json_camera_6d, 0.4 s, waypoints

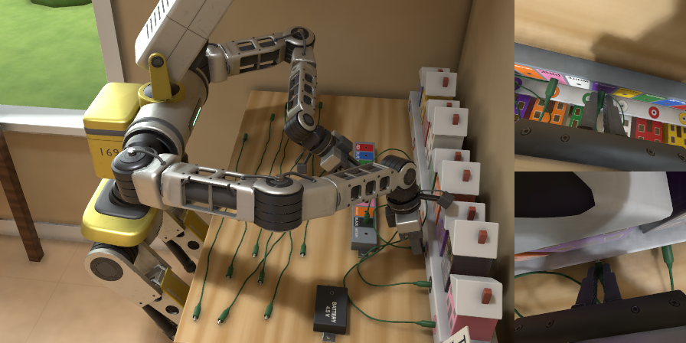R 350 163 1277, 34 77 54, -14 60 -78, 11. L 266 8 1457, 78 55 28, 15 -60 78, 11. Base. Camera 951, -2 -79 -61
{"right": {"position": [0.350, 0.163, 1.277], "rotation": [0.931, -0.189, -0.314, -0.142, 0.604, -0.784], "gripper": 0.011}, "left": {"position": [0.266, 0.008, 1.457], "rotation": [-0.604, 0.573, 0.553, 0.145, -0.603, 0.784], "gripper": 0.011}, "base": [0.000, 0.000, 0.000]}

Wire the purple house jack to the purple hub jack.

{"right": {"position": [0.363, 0.164, 1.276], "rotation": [0.925, -0.191, -0.327, -0.152, 0.604, -0.782], "gripper": 0.005}, "left": {"position": [0.266, 0.024, 1.471], "rotation": [-0.622, 0.559, 0.548, 0.145, -0.605, 0.783], "gripper": 0.000}, "base": [0.000, 0.000, 0.001]}
